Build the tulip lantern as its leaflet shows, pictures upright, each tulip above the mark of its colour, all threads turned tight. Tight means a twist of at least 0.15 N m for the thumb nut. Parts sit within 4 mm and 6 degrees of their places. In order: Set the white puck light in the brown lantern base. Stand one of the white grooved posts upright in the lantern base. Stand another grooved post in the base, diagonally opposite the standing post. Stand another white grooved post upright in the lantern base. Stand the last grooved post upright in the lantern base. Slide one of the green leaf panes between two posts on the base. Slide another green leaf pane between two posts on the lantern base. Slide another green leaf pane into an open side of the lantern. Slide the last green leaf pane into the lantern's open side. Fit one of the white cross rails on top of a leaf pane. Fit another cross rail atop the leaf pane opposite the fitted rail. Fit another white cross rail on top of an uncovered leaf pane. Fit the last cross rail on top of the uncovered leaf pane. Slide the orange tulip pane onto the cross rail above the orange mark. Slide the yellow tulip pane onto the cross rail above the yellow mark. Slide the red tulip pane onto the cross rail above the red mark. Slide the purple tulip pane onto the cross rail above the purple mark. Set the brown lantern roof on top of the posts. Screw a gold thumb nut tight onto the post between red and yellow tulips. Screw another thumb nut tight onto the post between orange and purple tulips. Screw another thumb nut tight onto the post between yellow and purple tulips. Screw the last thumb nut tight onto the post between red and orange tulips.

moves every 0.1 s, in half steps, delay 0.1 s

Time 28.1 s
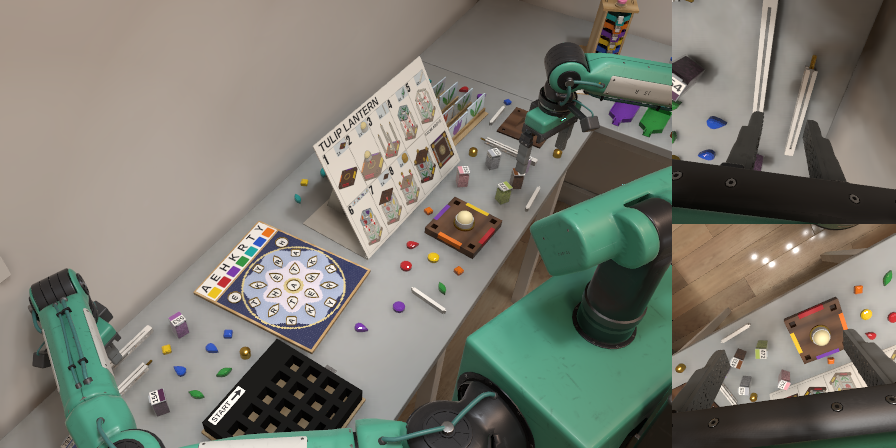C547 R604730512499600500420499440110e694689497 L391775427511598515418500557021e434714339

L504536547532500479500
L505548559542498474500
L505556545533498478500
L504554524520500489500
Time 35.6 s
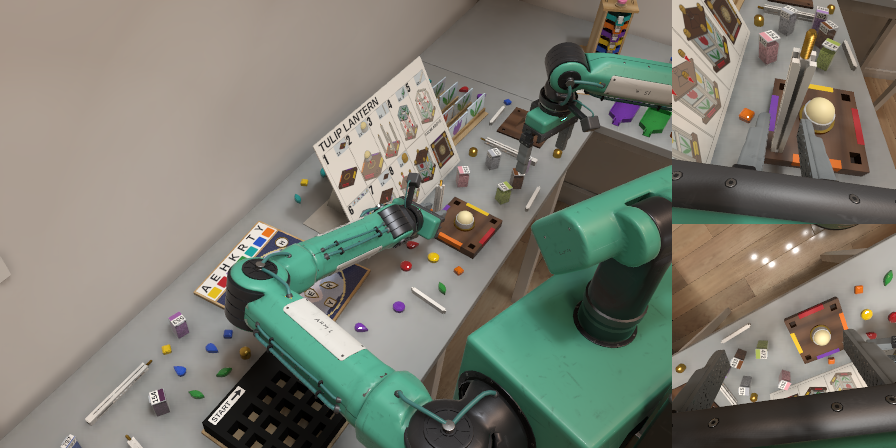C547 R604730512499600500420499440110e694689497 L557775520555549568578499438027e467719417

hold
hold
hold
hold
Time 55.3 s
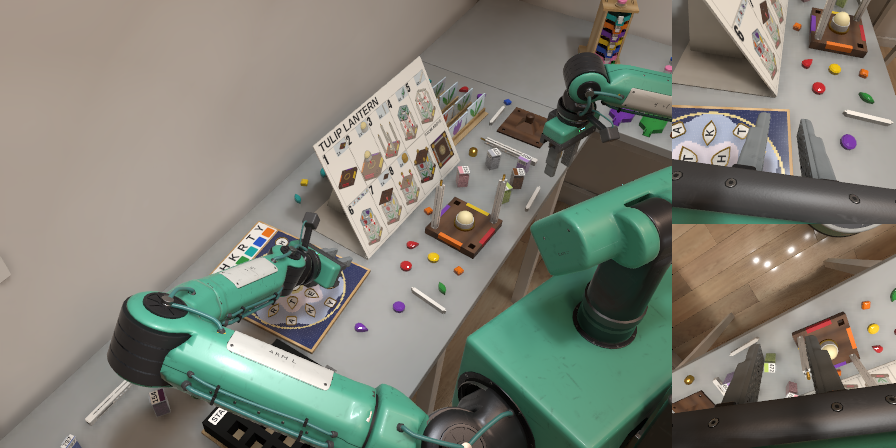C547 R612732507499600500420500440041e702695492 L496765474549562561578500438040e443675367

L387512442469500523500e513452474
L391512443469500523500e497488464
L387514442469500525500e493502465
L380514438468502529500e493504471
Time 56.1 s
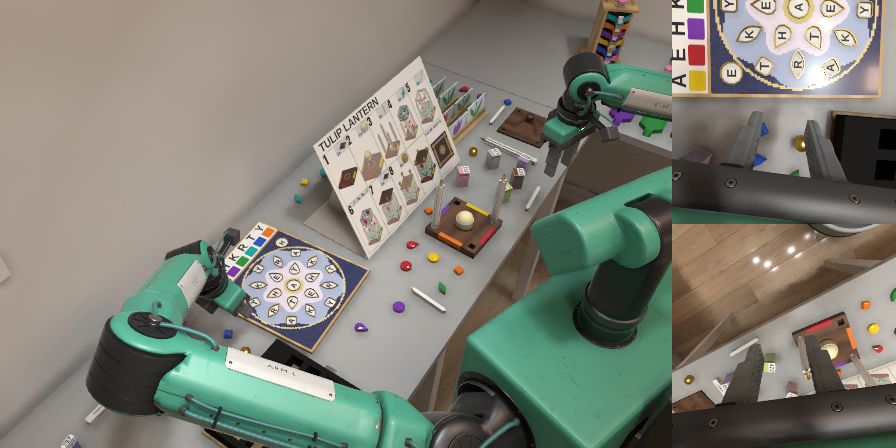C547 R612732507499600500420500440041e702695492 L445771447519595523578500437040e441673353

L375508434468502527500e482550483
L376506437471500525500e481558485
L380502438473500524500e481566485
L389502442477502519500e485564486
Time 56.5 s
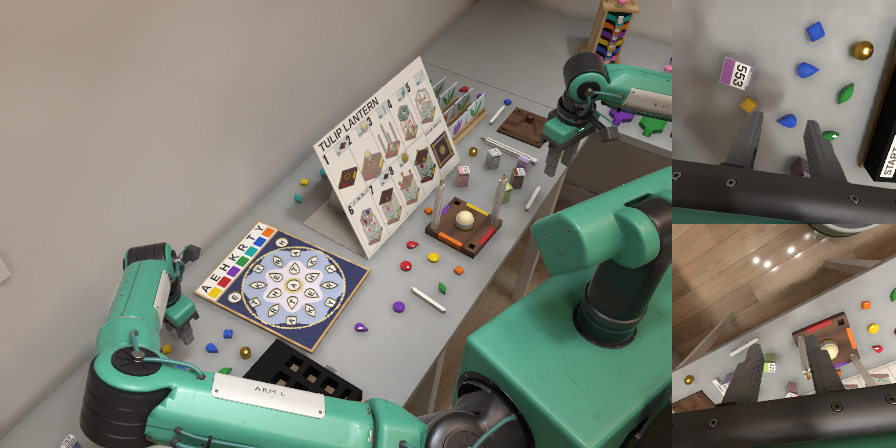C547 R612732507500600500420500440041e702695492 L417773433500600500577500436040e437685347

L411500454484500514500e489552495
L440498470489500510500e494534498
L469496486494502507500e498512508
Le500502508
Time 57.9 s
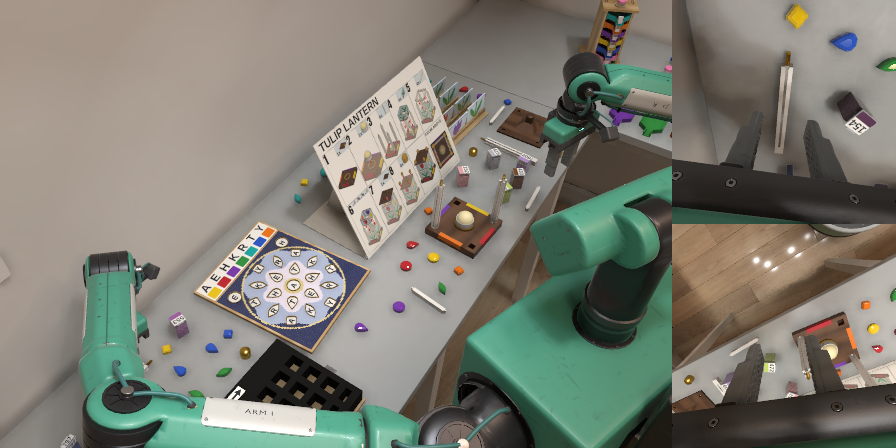C547 R612732507500600500420500440041e702695492 L399774424490599489577500436040e435693346

L496512491489496510500e498510522
L491526485479494517500e497524534
L487538480469492525500
L487544480466490526500e503526561
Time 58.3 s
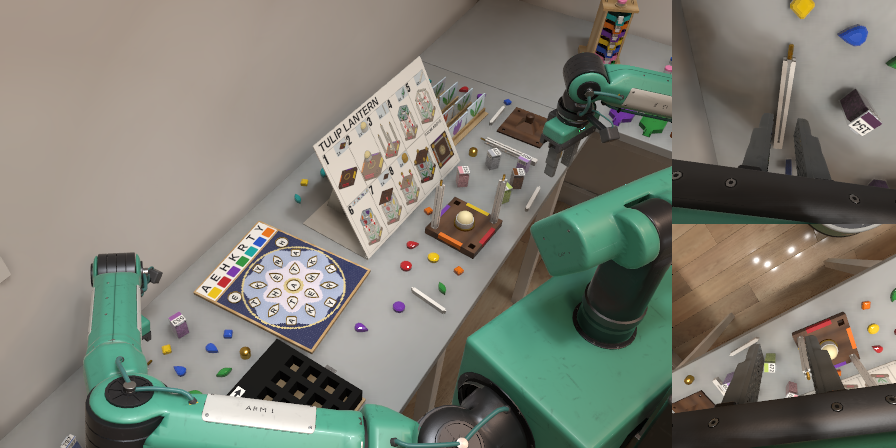C547 R612732507500600500420500440041e702695492 L398779422482595476579500439021e435696353

L488544482472492522500e503536552
L493544488482496512500e502536538
L497538495
L501528496
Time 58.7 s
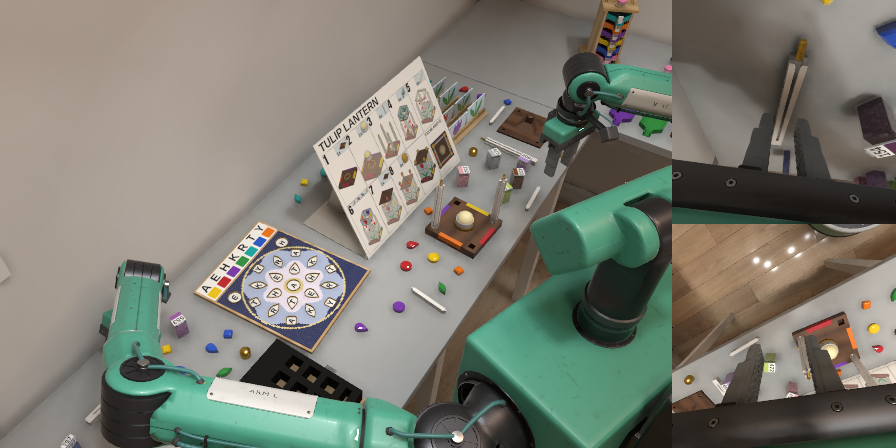C547 R612732507500600500420500440041e702695492 L395789419472587459582500443021e436702360

L502518499
L502510501
L501504498500500500479
L501502498
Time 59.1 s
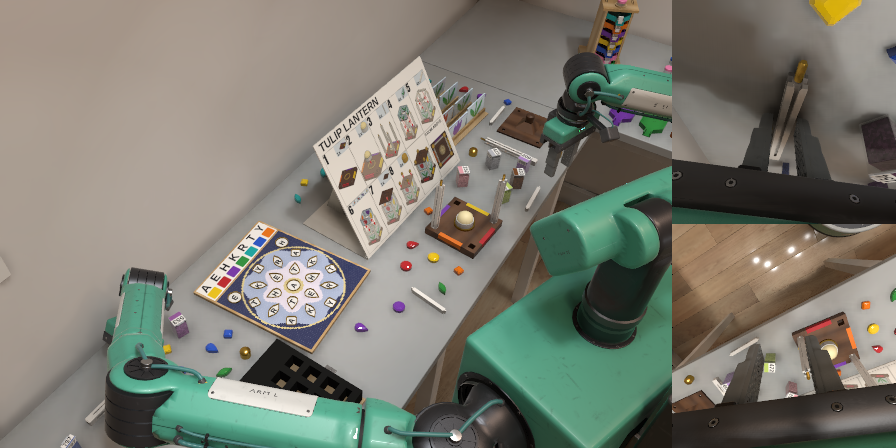C547 R612732507500600500420500440041e702695492 L396793419472587459582500443021e436704361

hold
hold
hold
hold
L502482499
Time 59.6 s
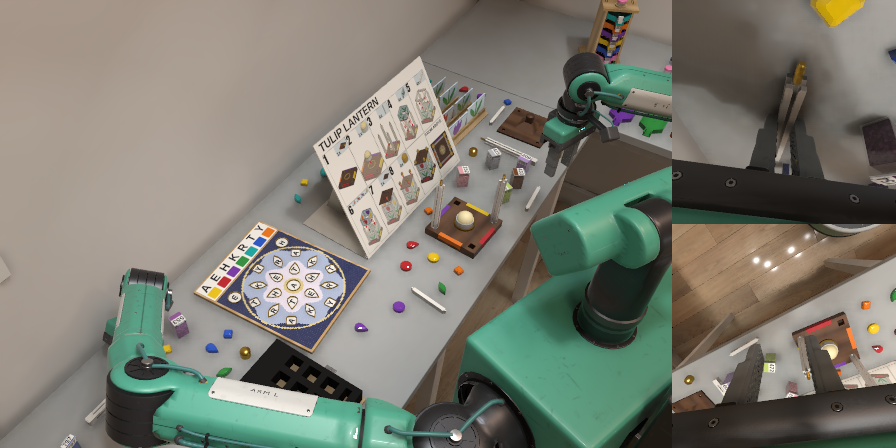C547 R612732507500600500420500440041e702695492 L395793419472587459582500443013e436704361

L502460499
L508426502
L519400507
L545392518
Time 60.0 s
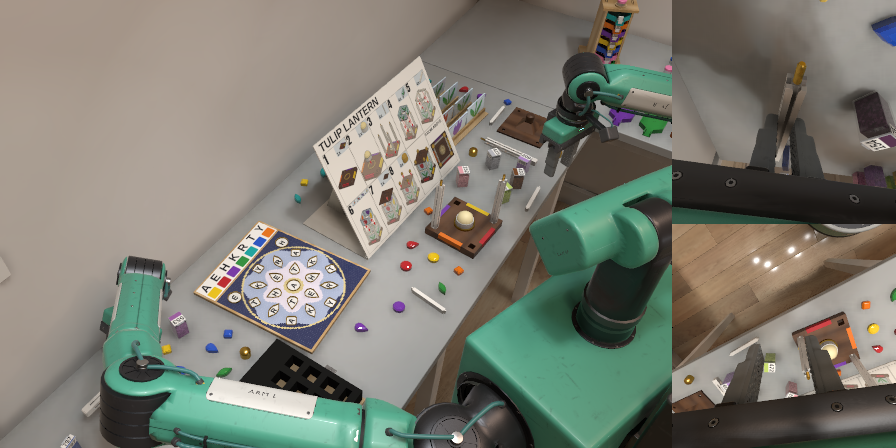C547 R612732507500600500420500440041e702695492 L397779420471587459582500443013e436697358

L569400528e509448506
L589416540
L602430545
L610444547
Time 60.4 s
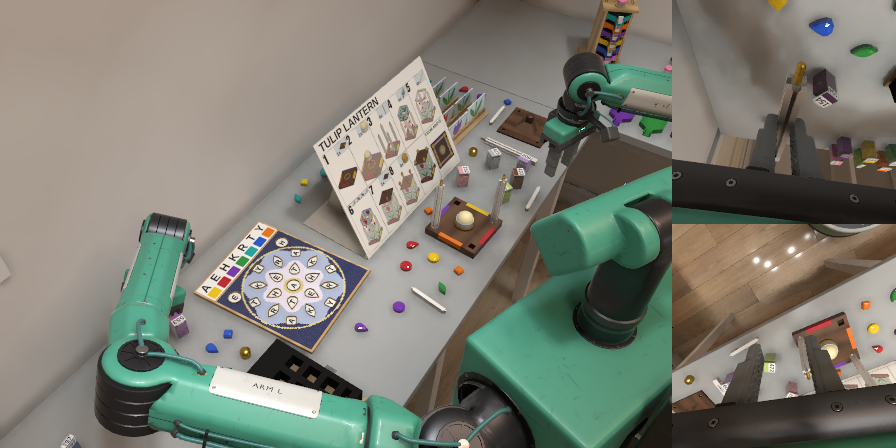C547 R612732507500600500420500440041e702695492 L416760428471587459582500443013e438688360

L612454548
L615462551502498499500
L616470553507500496500e519478553
L622476557518500486500e514484535
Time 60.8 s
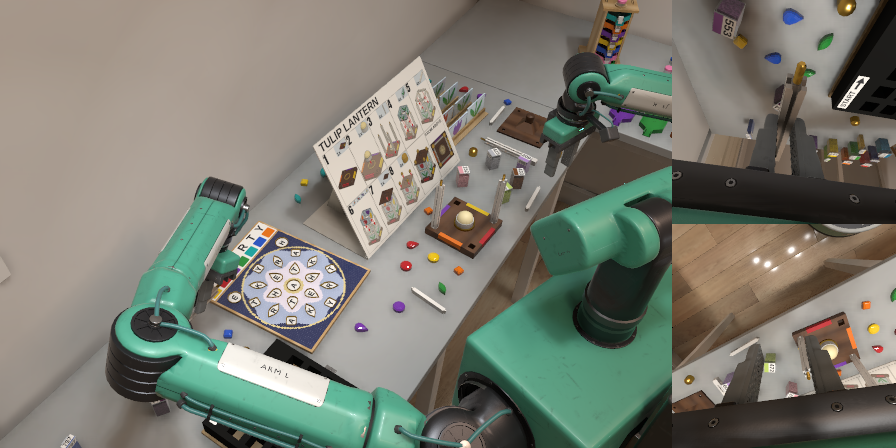C547 R612732507500600500420500440041e702695492 L441751439472588461582501443013e441682370

L623482559531500477500e506496518
L625488560541502471500e500506506
L624490562545502468500
L626492564548502465500
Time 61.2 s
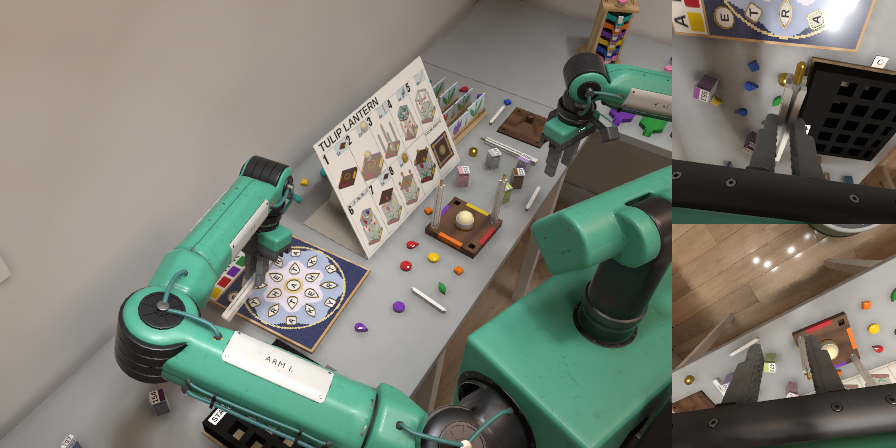C547 R612732507500600500420500440041e702695492 L468748452490599487581501442013e442683372

L627492566553502462500
L629494567556502459500e489536493
L629494567556502459500
L629494567554502458500
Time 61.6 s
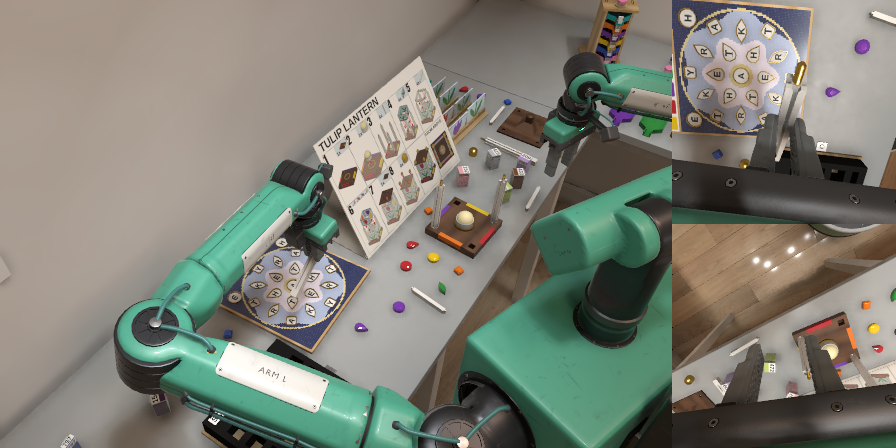C547 R612732507499600500420500440041e702695492 L496746467518595525580501441013e440690372

L630494565554502458500
L630496565554502460500e503560530
L628498563549502463500
L627500560544502468500
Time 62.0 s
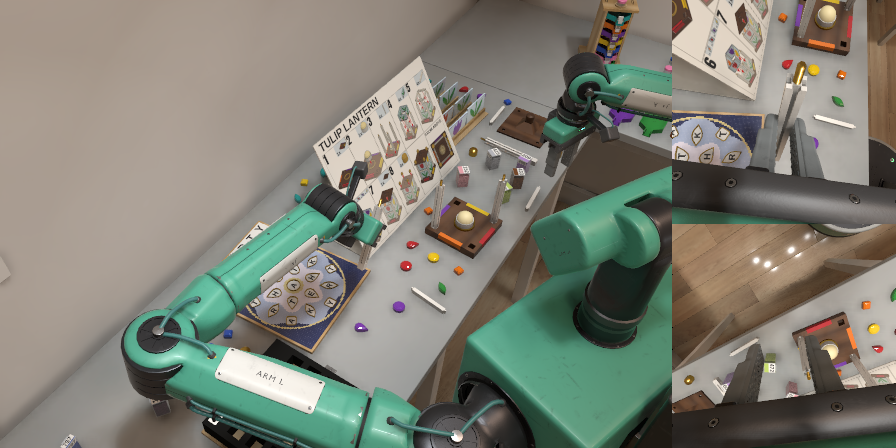C547 R612732507500600500420500440041e702695492 L524745481543571556580500439013e441702379

L625502558539502471500
L624510555528502480500
L620518554515500489500e558574596
L619526552508500494500e573566600
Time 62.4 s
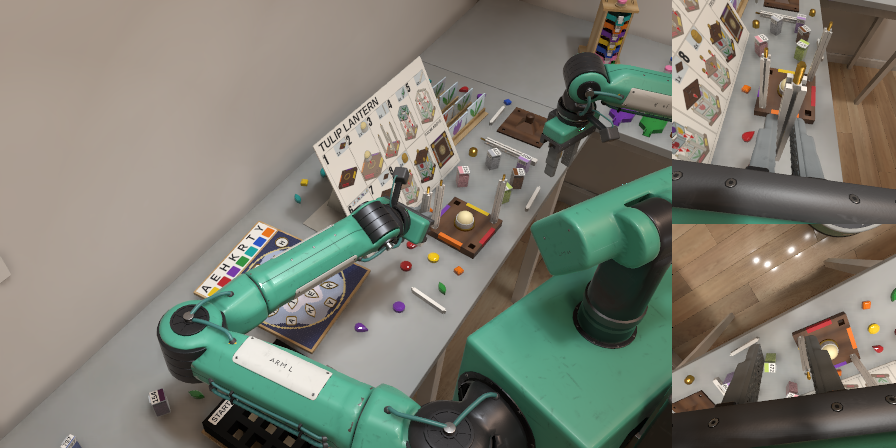C547 R612732507500600500420500440041e702695492 L551748493553552567579500438013e450718397

L613534548e581562594
L602548543e579562578
L587558537502498501500e573562560
L556552523
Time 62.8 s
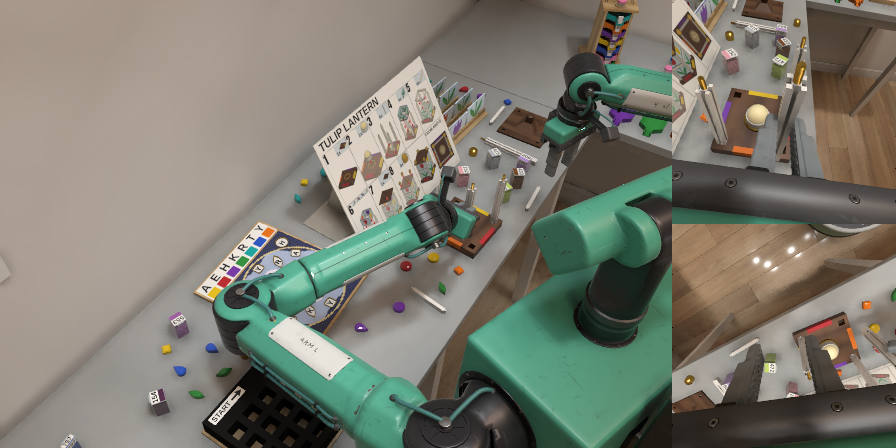C547 R612732507500600500420500440041e701695492 L574757503553551568579499438013e466730414

L527540509
L508522502
hold
L501500498
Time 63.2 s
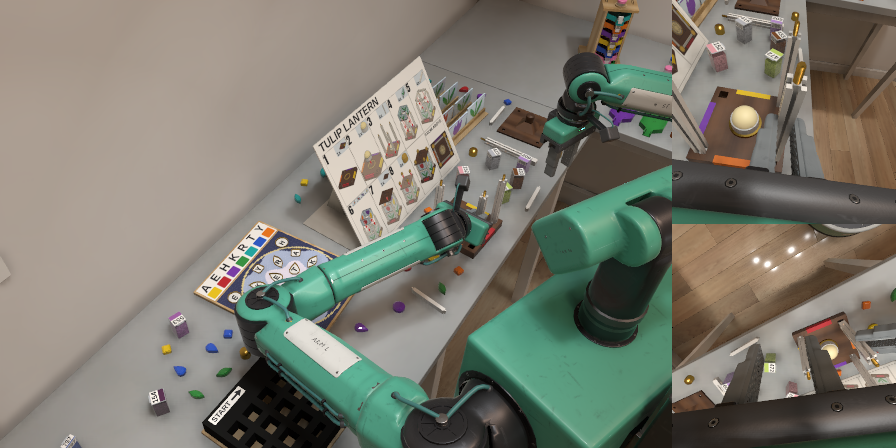C547 R612732507500600500420500440041e701695492 L577763504553550568579500439013e470736416

hold
hold
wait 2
L497496495
hold
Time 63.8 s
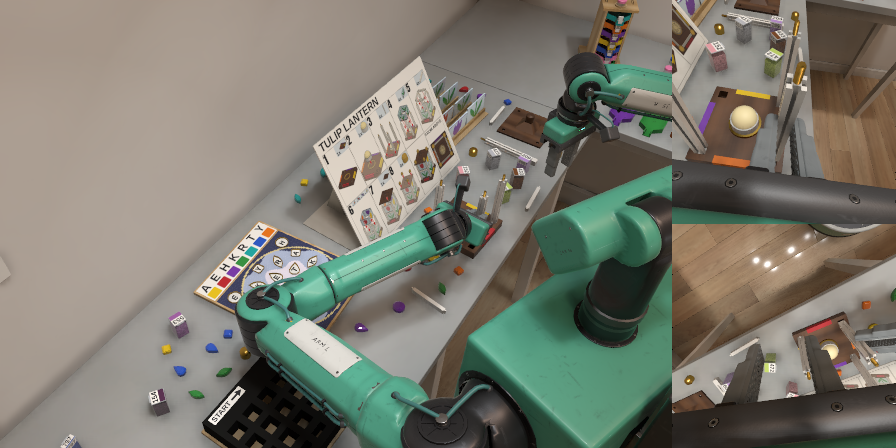C547 R612732507499600500420500440041e701695492 L577763504553550568579500439013e470736416

hold
hold
L501500498
L498504499501502498500
L498506499
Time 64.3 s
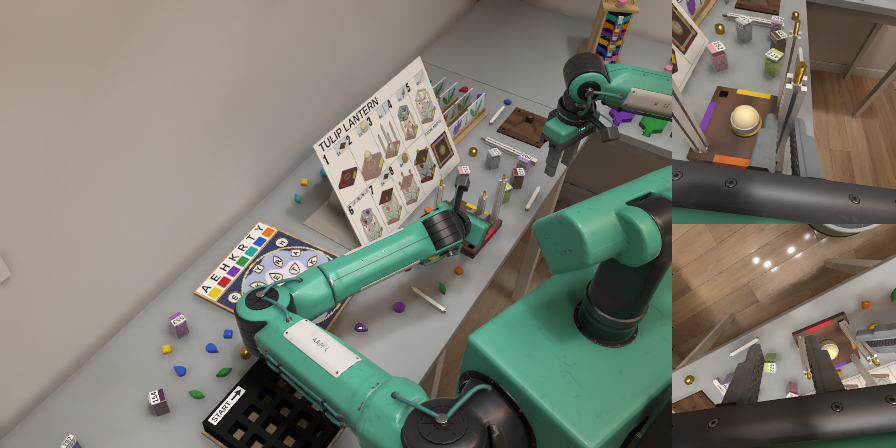C547 R612732507499600500420500440041e701695492 L577763505554550568579499438013e470736415

L498506499499502498500
L499506498
L499508498
L499510498
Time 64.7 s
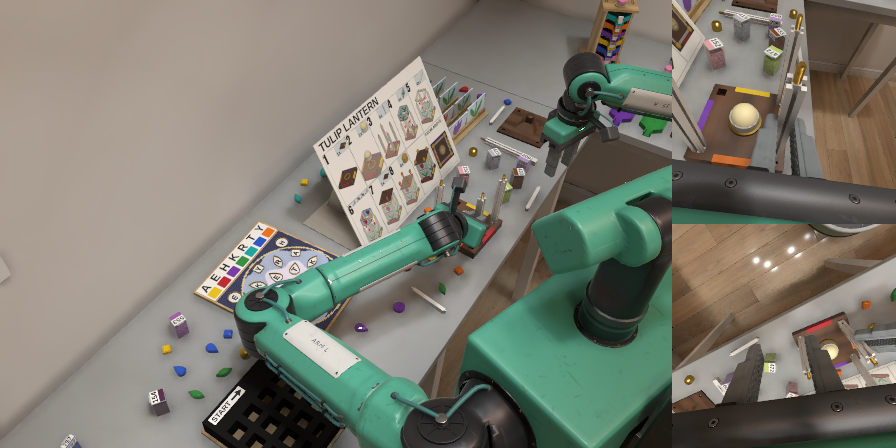C547 R612732507499600500420500440041e701695492 L577765505555550567578498438013e470737415

L501508498
L501510498
L501510496
L501508496
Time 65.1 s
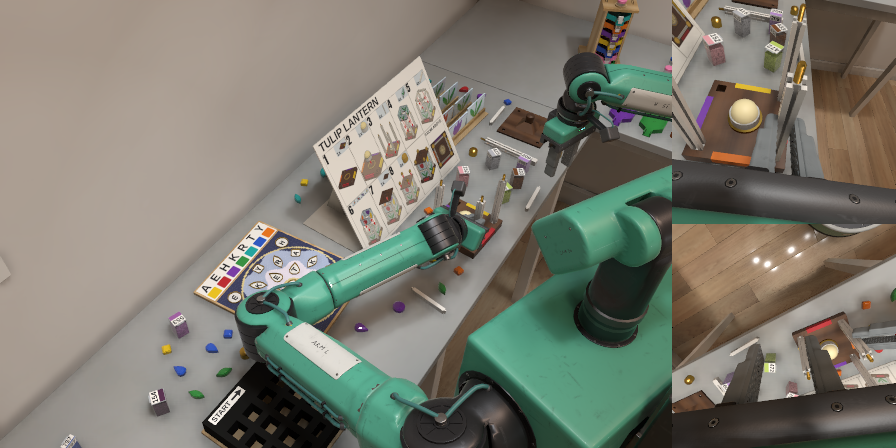C547 R612732507499600500420500440041e701695492 L577768505555550567578498438013e470738414

L501508496
L501508496
hold
L499500498500500500514
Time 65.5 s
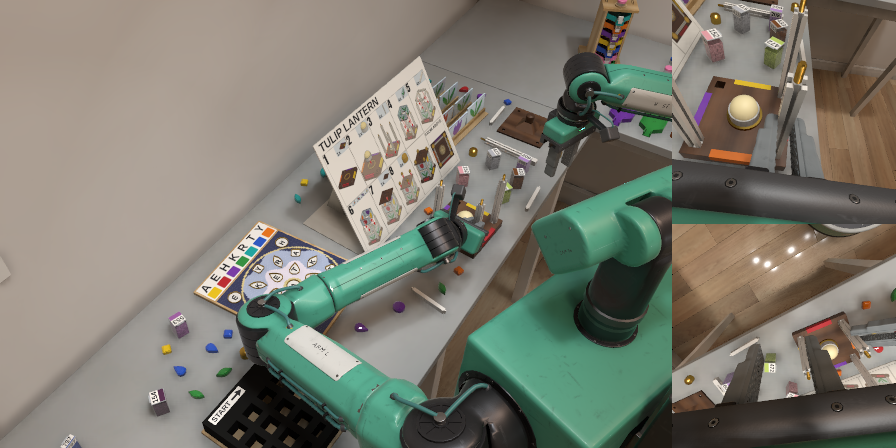C547 R612732507499600500420500440041e701695492 L577769505555550567578498438013e471740414

hold
hold
hold
hold
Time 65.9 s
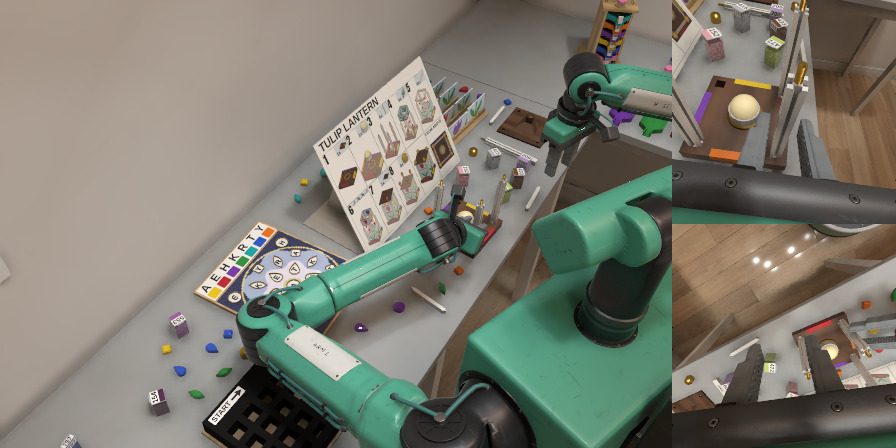C547 R612732507499600500420500440041e701695492 L577770505555550567578498438027e470740414

hold
R499494512500510500500 L493486488e490488497
R498492531502522501500 L487474480e480480491
R494506554504540501500 L482454475e476468490
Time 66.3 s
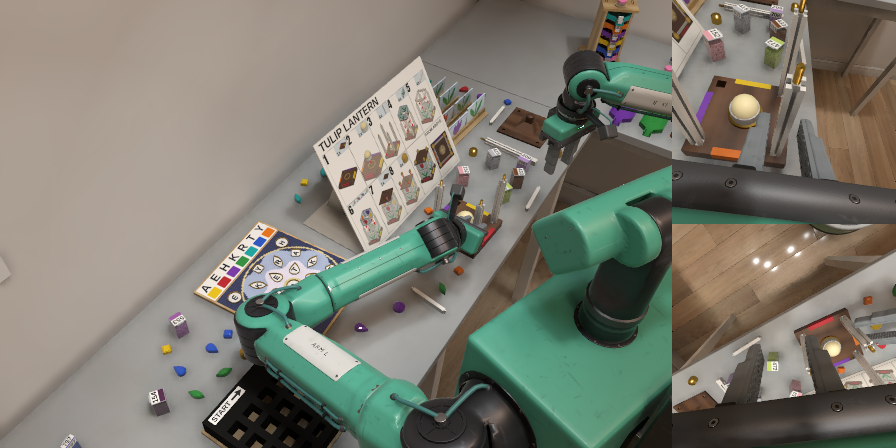C547 R612731511499600500415500447041e701695492 L575767503555550567578498438027e468738413

R492524577504556501500 L482434475502500501500e473456491
R494536585504566501500 L488414484e479440501
R495540583504570499500 L495406495e493430513
R496542578506572500500 L501424498
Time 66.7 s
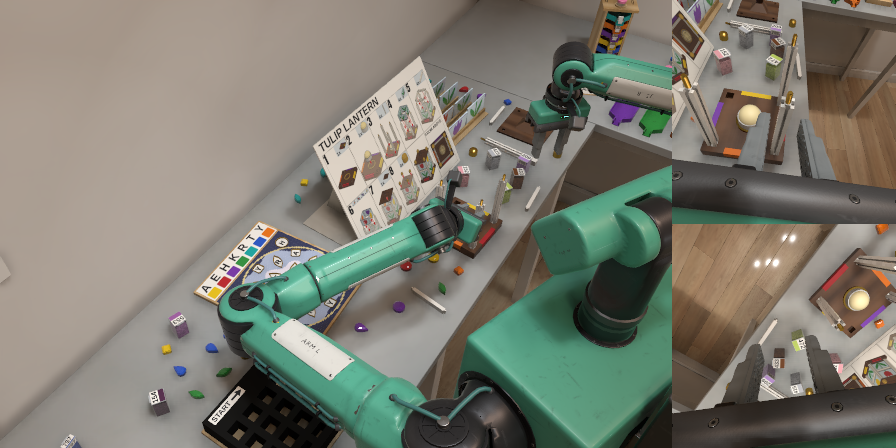C547 R611738528500600502400500491041e697693495 L573750500554550568578499438027e464726413

R496542571506572500500 L501450496
R495540567506572500500 L501476496
R495538567506572500500 L501492498502500501500
R495536565506572500500e463490523
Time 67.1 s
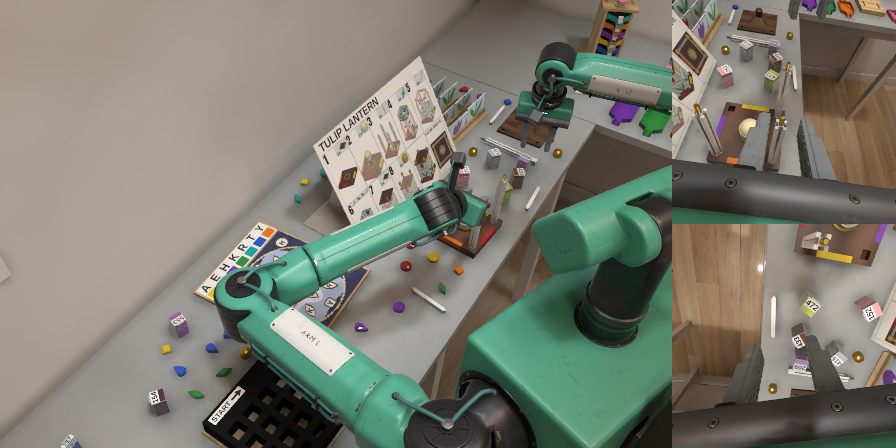C547 R611748544503600505410500544041e691693500 L573744500554550568578500438027e464722413

R496536563505572497500e458486524 L501498496500500500500
R496536563505572497500e452486527
R496536563505570497500
R496534563505570497500
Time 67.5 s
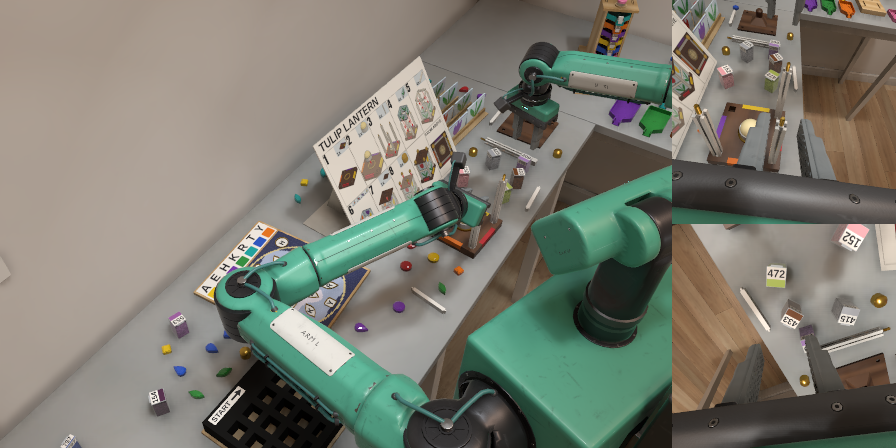C547 R610756559508600504446501584041e682690505 L573744500554550568578500438027e464722414

R496536563503572497500
R497536567503572497500
R494536569503570497500
R493534573503570497500e417510532
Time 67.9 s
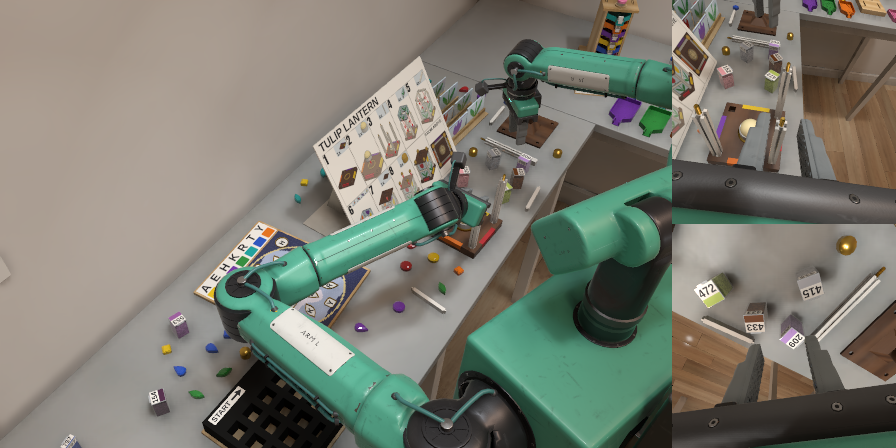C547 R609765574512599499498501600041e669692512 L573744500554550568578500438027e464722414

R492534577501570496500
R493530581501566496500
R493528583501560496500
R492518568502546499500
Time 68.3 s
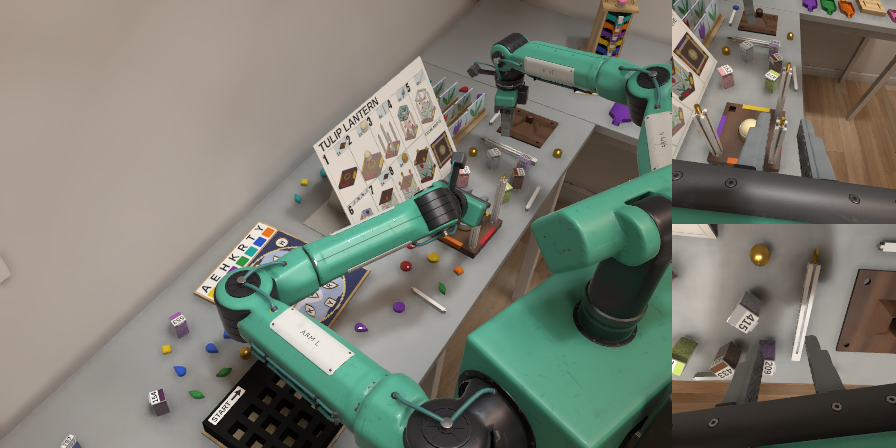C547 R608772593513599492547501588041e647698518 L573744500554550568578500438027e464722414

R494508546502528499500
R497498520502512499500
R499496504
R501496496500500500500
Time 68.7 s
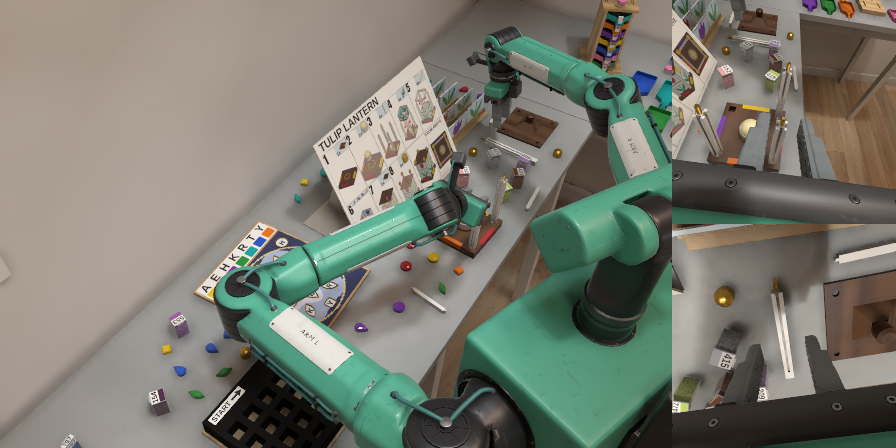C547 R608774599512599491559500581041e636703519 L573744500554550568578500438027e464722414

hold
hold
hold
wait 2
R500494492
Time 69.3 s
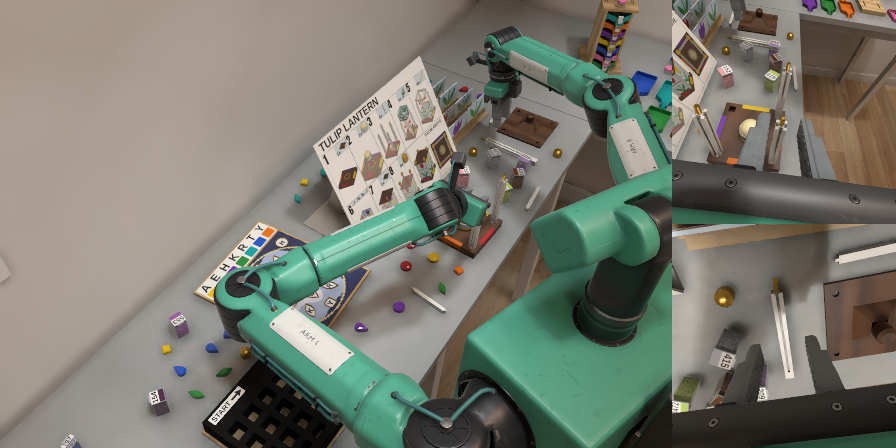C547 R608774599512599491559500581041e636703519 L573744500554550568578500438027e464722414

hold
hold
hold
R509510488499502498480
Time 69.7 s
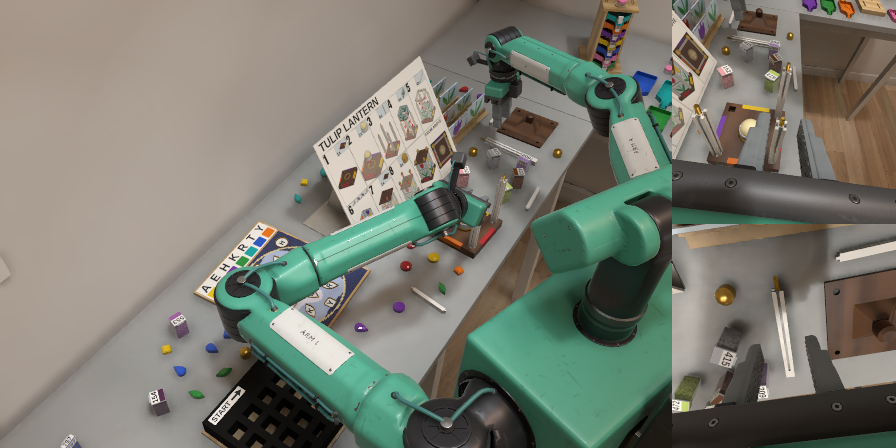C547 R608773599512599491559500581041e637702519 L573744500554550568578500438027e464722414

R520524478496504493500
R536544466491506485500
R542558459488506482500
R530560471490504489500
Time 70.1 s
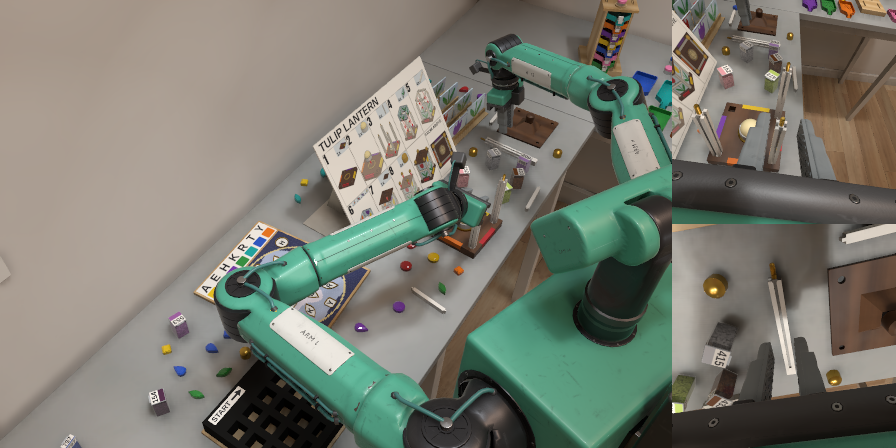C547 R613781594519597486561499579021e640706519 L573744500554550568578500438027e464722414

R512552485495502495500
R502536492
R502520494
R501510496
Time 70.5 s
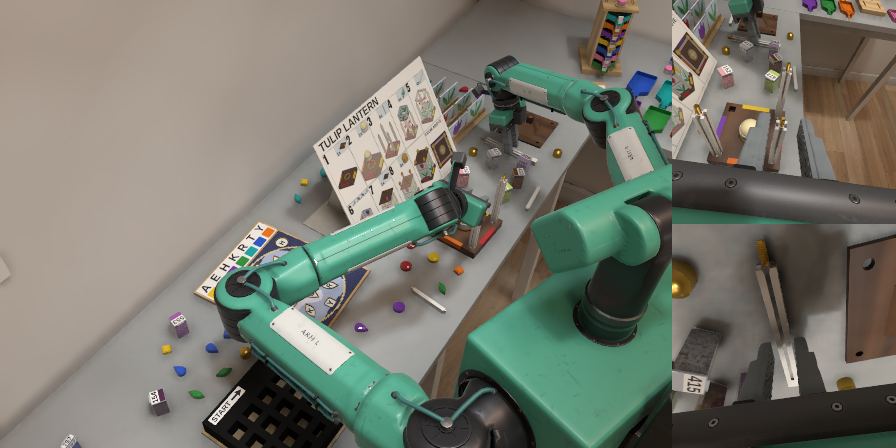C547 R616792592523596482563500578021e638711519 L573744500554550568578500438027e464722414

R499504496
hold
hold
R501496496500500500479
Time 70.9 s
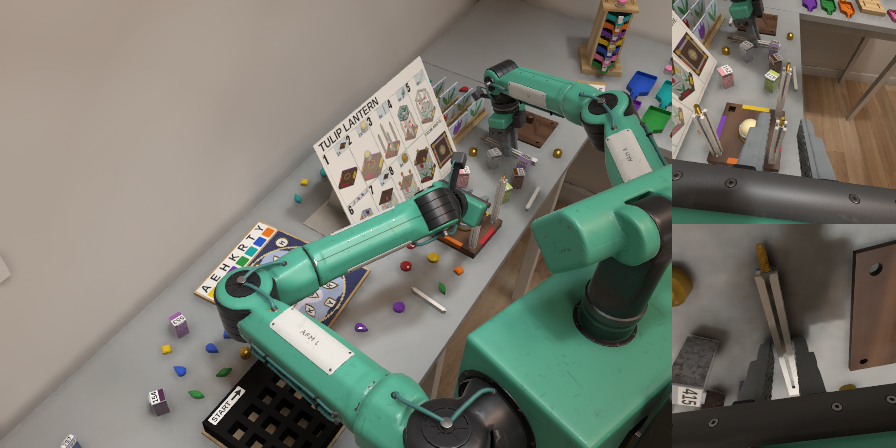C547 R616793591523596482563500578021e637712519 L573744500554550568578500438027e464722414

hold
hold
hold
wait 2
R501480496
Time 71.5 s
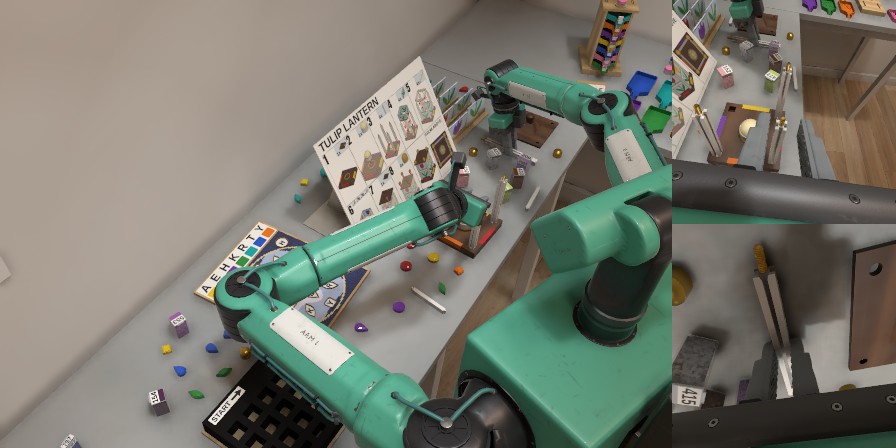C547 R616793591523596482563500578013e637712519 L573744500554550568578500438027e464722414

R499460496501498502500
R494428492506490508500
R489406487512480518500e570428492
R476400475517468529500
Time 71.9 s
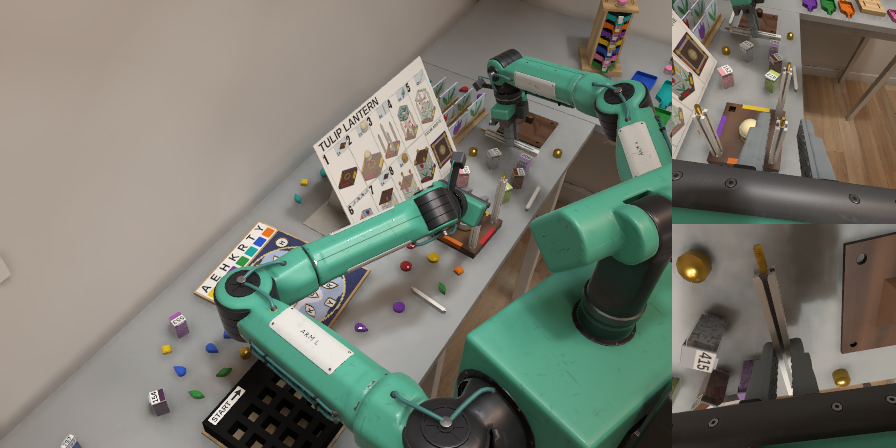C547 R615780591518598488556500583013e648701518 L573744500554550568578500438027e464722414

R463406461519458538500
R454418453517454544500
R447430449513452547500
R446442447508452548500
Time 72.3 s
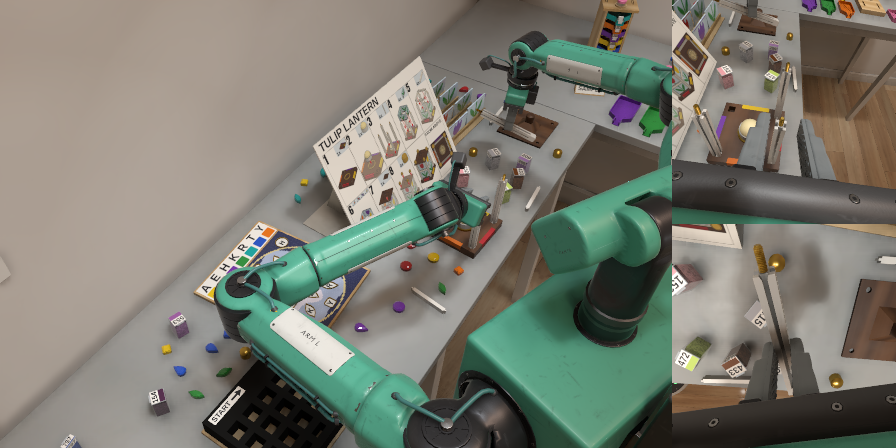C547 R605762581488599503525500597013e672694511 L573744500554550568578500438027e464722413

R444448444506452549500
R444452438501452550500
R445458434496452548500
R444466431492452547500e514518493
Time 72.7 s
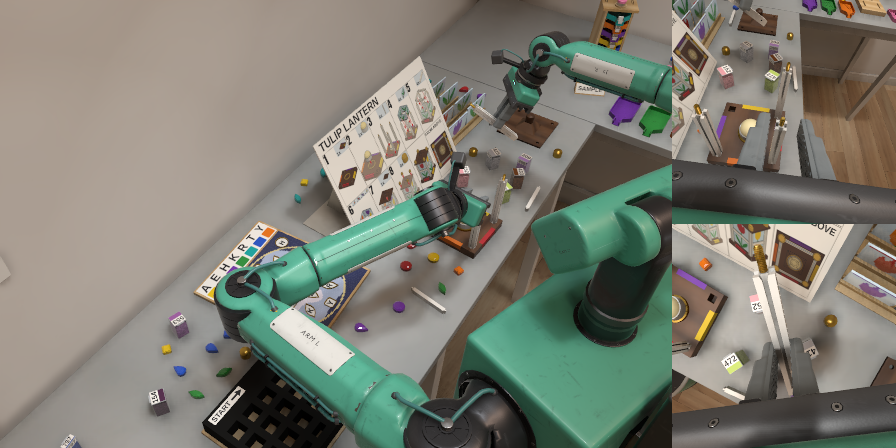C547 R593752569454588495489500599013e683698506 L573744500554550568578500438027e464722413

R443472427487452548500
R444484423483452547500 L499498498
R446500422478452546500
R451524425474452543500
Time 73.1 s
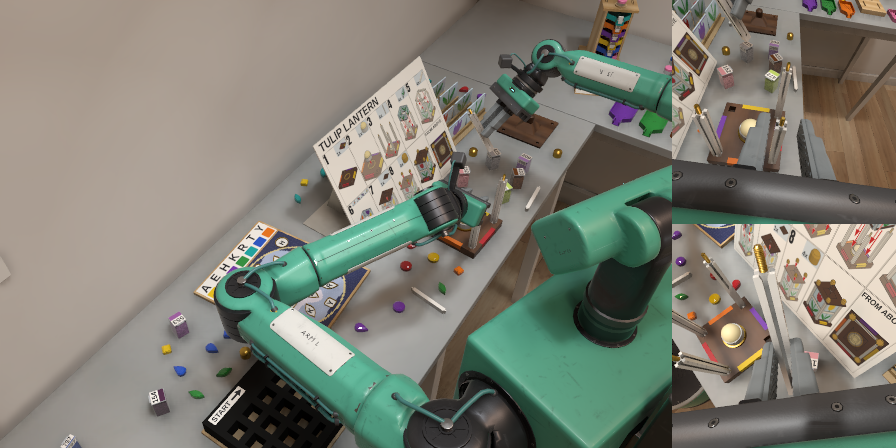C547 R581748553433566465454500589013e683704507 L573744500554550568578500438027e464722413

R458548433473454540500
R471566447470456537500e428556531
R483574461471460532500
R493562478480472522500
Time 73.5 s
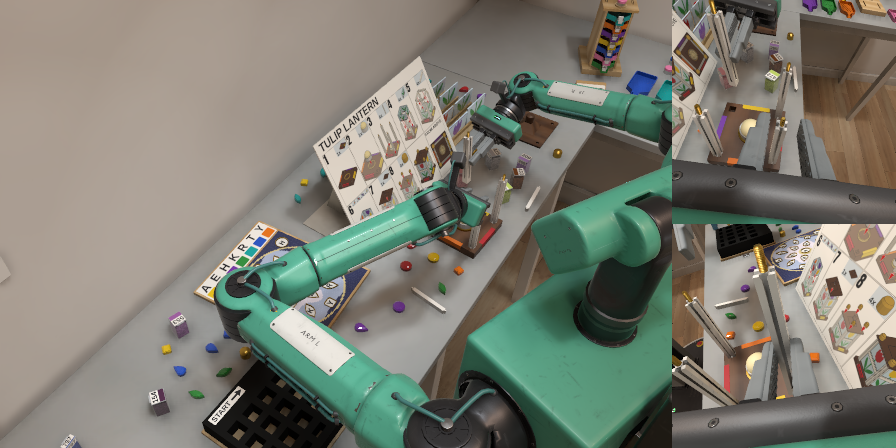C547 R574761542436536432427500569013e669715513 L573744500554550568578500438027e464722414

R499542487487482511500
R500516492
hold
hold
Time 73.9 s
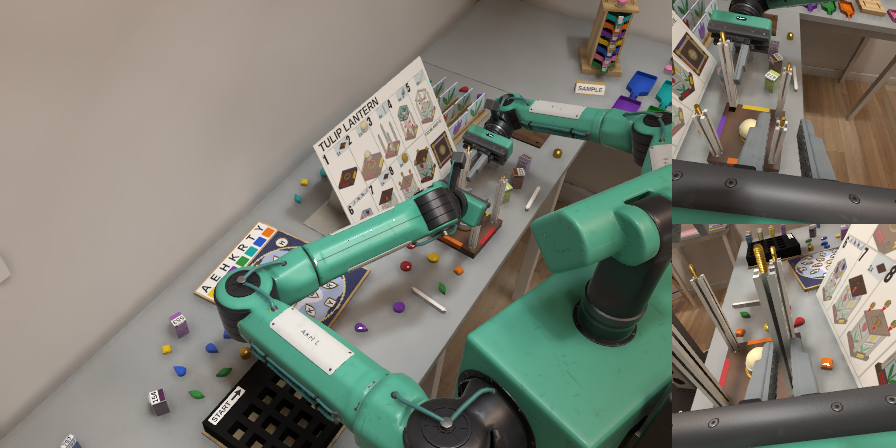C547 R574767541440529425422500563013e663720514 L573744500554550568578500438027e464722414

R501498498
R501498498500500500500
hold
R499498498
R497502497
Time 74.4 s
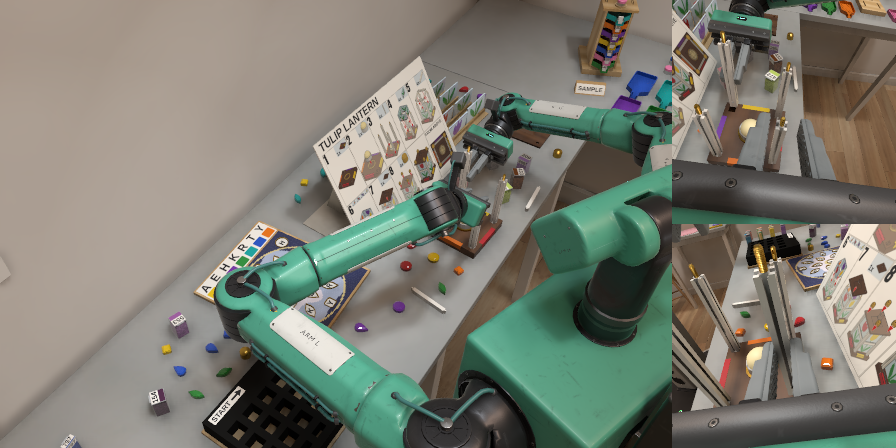C547 R574767541440529425422500563013e663721514 L573744500554550568578500438027e464722414

R495504497502498501500
R495504497
R496504499
R496504499502500501500
